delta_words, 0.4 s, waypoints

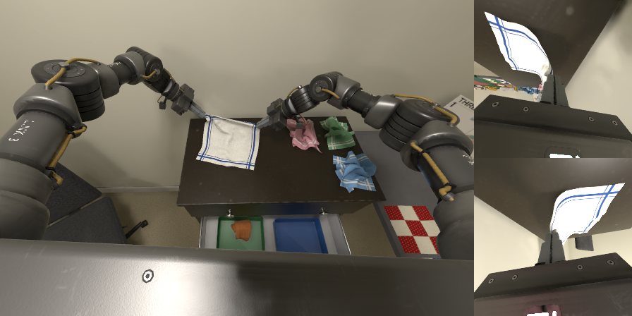R 95 557 524, -63 76 16, -14 9 -99, 2. L -147 540 571, 65 76 -3, 14 -8 99, 2. Base. Camera 1053, 0 84 54, 100 0 0

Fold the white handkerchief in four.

R left 1 down 1 near 9 tipnear 2 cw 1 tipright 1 close 2 L left 2 near 10 tipnear 1 cw 1 tipleft 1 close 1 B500500500
